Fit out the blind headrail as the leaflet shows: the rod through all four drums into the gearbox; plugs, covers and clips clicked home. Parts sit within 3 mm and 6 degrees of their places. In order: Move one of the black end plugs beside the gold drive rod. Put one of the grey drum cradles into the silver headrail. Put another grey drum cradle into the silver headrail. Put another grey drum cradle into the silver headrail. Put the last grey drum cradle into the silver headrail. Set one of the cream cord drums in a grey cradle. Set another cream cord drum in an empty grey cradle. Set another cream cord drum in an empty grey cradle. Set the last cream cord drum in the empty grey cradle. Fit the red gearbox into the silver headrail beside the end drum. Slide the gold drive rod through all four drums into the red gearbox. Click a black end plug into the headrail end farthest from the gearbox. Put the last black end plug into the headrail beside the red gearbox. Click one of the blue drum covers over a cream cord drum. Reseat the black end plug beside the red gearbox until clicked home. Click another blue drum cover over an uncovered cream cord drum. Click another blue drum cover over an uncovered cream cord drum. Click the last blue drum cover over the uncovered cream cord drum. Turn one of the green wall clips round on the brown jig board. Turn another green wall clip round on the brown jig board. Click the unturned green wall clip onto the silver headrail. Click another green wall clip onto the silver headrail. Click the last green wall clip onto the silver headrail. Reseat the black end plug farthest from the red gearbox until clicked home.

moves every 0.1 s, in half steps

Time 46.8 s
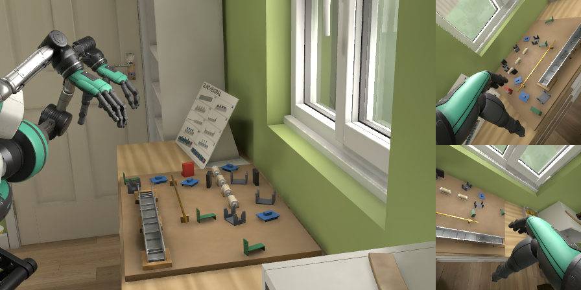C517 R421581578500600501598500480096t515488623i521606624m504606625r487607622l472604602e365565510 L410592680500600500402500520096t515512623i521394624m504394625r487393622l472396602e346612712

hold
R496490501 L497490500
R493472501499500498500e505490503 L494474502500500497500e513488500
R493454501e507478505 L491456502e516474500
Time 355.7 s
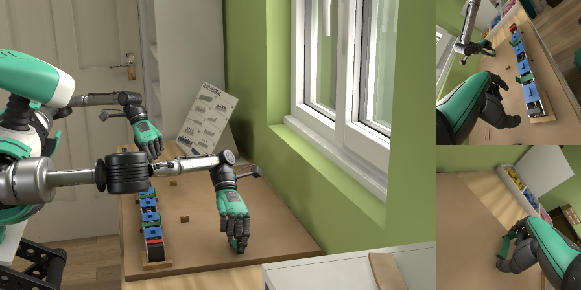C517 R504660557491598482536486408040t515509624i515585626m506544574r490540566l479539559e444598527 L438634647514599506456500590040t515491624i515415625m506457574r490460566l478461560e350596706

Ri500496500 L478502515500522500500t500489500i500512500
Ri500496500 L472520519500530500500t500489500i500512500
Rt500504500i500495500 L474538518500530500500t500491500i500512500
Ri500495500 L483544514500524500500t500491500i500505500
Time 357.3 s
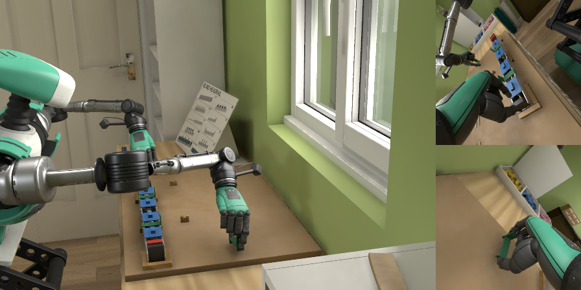C517 R504658557491598482536486408031t515514624i515577625m506544566r490540558l479540553e444597526 L433643651515599503480500598009t515471625i515437626m507457574r490460566l479461560e347599706

R492448503500492500500e495452491
R481430512502484499500m500501498r499501499l500501499e489430483
R464420526503472498500e483416475
R438428544503458498500e479418471
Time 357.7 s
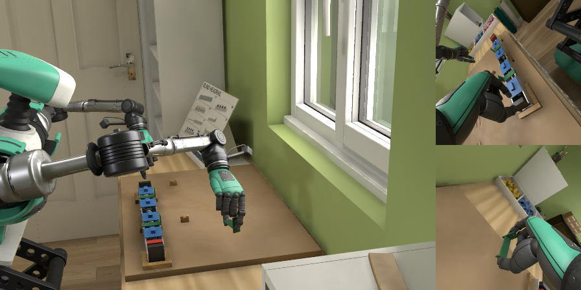C517 R500644560494598482547487413031t515514624i515577625m506545563r490542556l478542551e442583523 L433643651515599503480500598009t515471625i515437626m507457575r490460566l479461560e347599706

R415446557504448499500r500502499e478436466 Le499504498
R402470567506442501500e482456464
R398486571506440501500e486470476
R396496572506438501500e490480480
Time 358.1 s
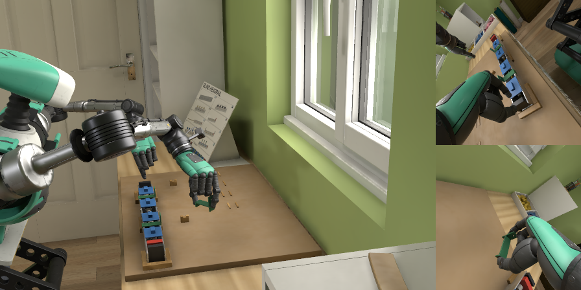C517 R482637573503599485578488438031t515514624i515577625m506545563r490543556l478542551e438572516 L433643651515599503480500598009t515471625i515437626m507457575r490460566l479461560e347599706

R397500573507436502500e491484489
R399498572507436502500
R396498572507438502500
R399502572507438505500
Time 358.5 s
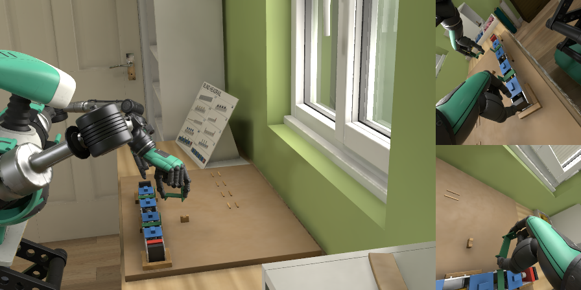C517 R460637589508599491597491479031t515514624i515577625m506545563r490543556l478542551e437569515 L433643651515599503480500598009t515471625i515437626m507457575r490460566l479461560e347600706

R404510568507440505500
R424526555505452503500
R445542541505464503500
R470548524502478503500
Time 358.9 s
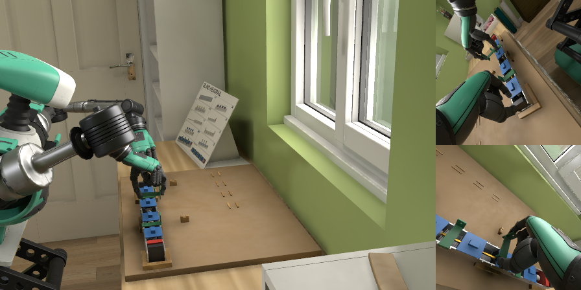C517 R444642600507600497599493514031t515514624i515577625m506545563r490543556l478542551e438572519 L432643651515599503480500598009t515471625i515437626m507457575r490460566l479461560e347600706

R487542510502488503500
R497524502
hold
hold
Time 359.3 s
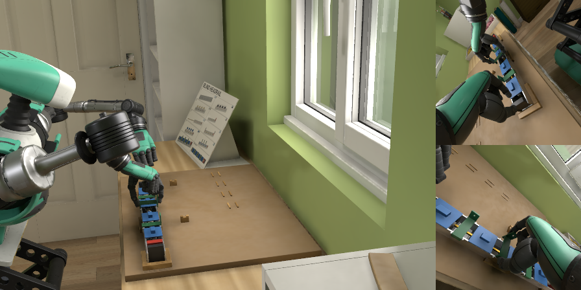C517 R442647602506600498598494519031t515514624i515577625m506545563r490543556l478542551e440575520 L433643651515599503480500598009t515471625i515437626m507457575r490460566l479461560e347600706

hold
R502500499
R505502496499502506500
R506506495
R503508498
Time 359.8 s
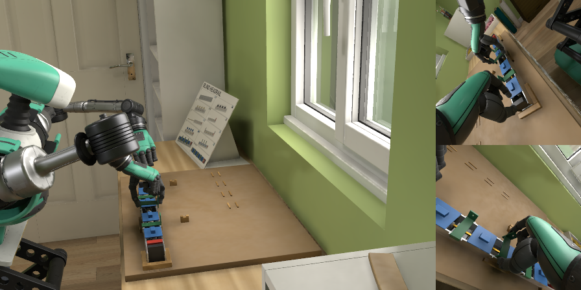C517 R443648601504600498598497518031t515514624i515577625m506545563r490543556l478542551e440576519 L433643651515599503480500598009t515471625i515437626m507457575r490460566l479461560e347600706

R499510498
R498508497
R498504497
R499502498
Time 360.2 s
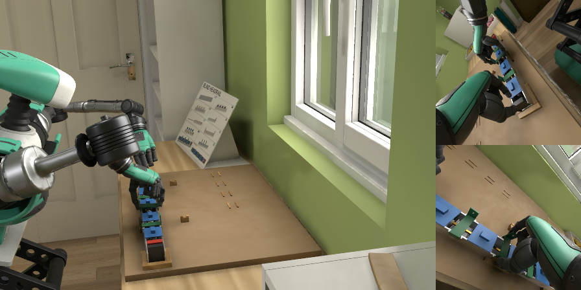C517 R443650601504600498598497518031t515514624i515577625m506545563r490543556l478542551e440576519 L432643651515599503480500598009t515471625i515437626m507457575r490460566l479461560e347600706

R499502498
R500506500
R498508501499500498500
R497508502493500495500
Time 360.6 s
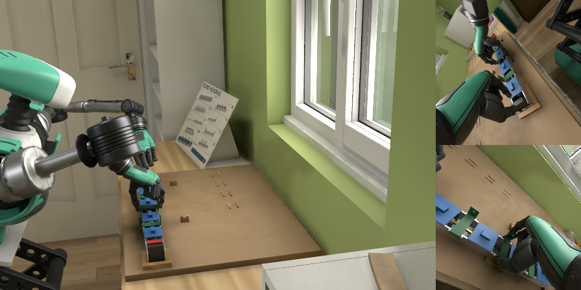C517 R443651601504600498598496518031t515514624i515577625m506545563r490543556l478542551e440577519 L432643651515599503480500598009t515471625i515437626m507457575r490460566l479461560e347600706

R495508504489500489500
R497510505486500486500
R497510505487500487500
R498506501492500493500
